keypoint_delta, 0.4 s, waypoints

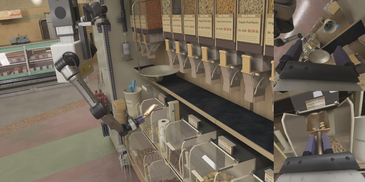R -46 822 1759, 90 -31 31, 33 1 -94, 21. L -294 163 2188, 0 100 0, 63 0 78, 94. Base. Camera 995, -3 32 95, 99 10 0

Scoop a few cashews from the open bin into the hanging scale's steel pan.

R506515503498477478485476517 L500500500 B500500500
